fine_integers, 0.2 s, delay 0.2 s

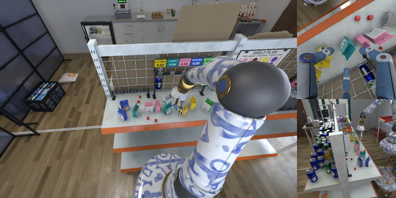R 484 -58 125, 24 15 -96, 81 51 29, 73, tips 0 -44 146, 39 22 146, -39 22 147. Base. Camera 19 142 682, 68 -8 -73, -11 -99 0
48431,-5811,12549,14370,26079,3798,7330,0,-4435,14635,3870,2246,14638,-3885,2241,14684,0,0,0

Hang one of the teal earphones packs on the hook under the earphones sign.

48566,-5723,11619,14373,26071,3809,7317,0,-4462,14609,3881,2245,14631,-3911,2316,14756,-9,-2,2
